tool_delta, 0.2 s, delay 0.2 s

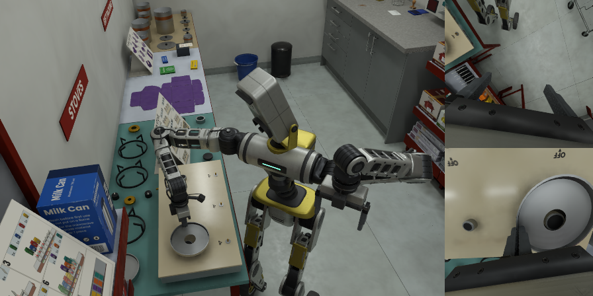R -228 1150 1002, 0 100 0, 30 0 -95, 4. L 274 795 690, 0 100 0, 85 0 -53, 110. Base. Camera 1285, -4 61 79, 100 6 0

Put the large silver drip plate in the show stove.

R492504506500500500496 L500500500 B500500500
